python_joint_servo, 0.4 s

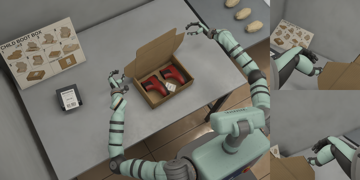R joints 53 50 -23 63 112 -38 42, 718 -283 240, 33 90 -30, 94 -34 0, 25, tips 13 20 105, 18 58 105, 3 58 105. L joints 43 46 -20 97 49 -44 107, 662 189 235, 46 -82 -35, -87 -49 0, 24, tips 13 -21 104, 17 -58 105, 3 -58 105. Torso joints 227. Base. Camera -23 543 1696, 35 -23 -91, -49 -87 3
right.servo_j([0.934, 0.878, -0.393, 1.104, 1.962, -0.671, 0.739])
right.gripper.move(0.025)
right.move_thumb(0.013, 0.020, 0.105)
right.move_index(0.018, 0.058, 0.105)
right.move_middle(0.003, 0.058, 0.105)
left.servo_j([0.744, 0.795, -0.356, 1.690, 0.853, -0.766, 1.868])
left.gripper.move(0.024)
left.move_thumb(0.013, -0.021, 0.104)
left.move_index(0.017, -0.058, 0.105)
left.move_middle(0.003, -0.058, 0.105)
torso.move(0.227)
base.move(0.000, 0.000, 0.000)

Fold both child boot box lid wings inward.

right.servo_j([0.934, 0.879, -0.393, 1.105, 1.963, -0.671, 0.740])
right.gripper.move(0.026)
right.move_index(0.018, 0.058, 0.106)
left.servo_j([0.758, 0.727, -0.326, 1.664, 0.768, -0.788, 1.922])
left.gripper.move(0.026)
left.move_thumb(0.013, -0.020, 0.104)
left.move_index(0.017, -0.059, 0.105)
left.move_middle(0.003, -0.059, 0.105)
